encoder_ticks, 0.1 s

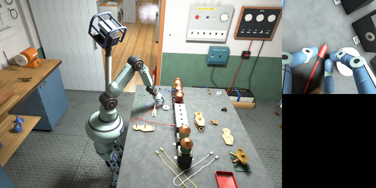R joints -40 33 119 54 -12 39, 438 333 42, 47 23 -85, 53 -85 6, 18, tips 0 -32 146, 8 5 146, -9 5 147. Torso joints 309. Base. Camera 352 -1206 1196, -7 82 -57, 100 9 1
1598,2419,3404,2664,1910,2494,18,0,-32,146,8,5,146,-9,5,147,309,0,0,2048

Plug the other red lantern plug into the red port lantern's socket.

1603,2448,3392,2587,1899,2567,18,0,-32,146,8,5,146,-9,5,147,309,0,0,2048
